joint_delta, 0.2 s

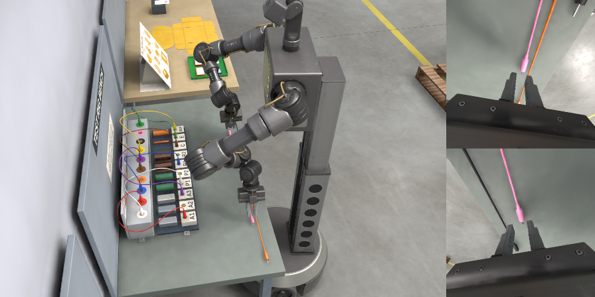R joints 67 23 -132 119 -74 -42 -84, 279 -291 56, 4 -28 -96, 99 15 0, 26. L joints 64 16 -142 127 -74 -46 -51, 193 296 59, -4 29 -96, -99 -12 0, 18. Torso joints 910. Base. Camera 290 1429 1494, 1 -73 -68, -100 0 -2

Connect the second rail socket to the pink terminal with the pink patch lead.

R496501501491506499490500 L497504503491507502486500 B500500500
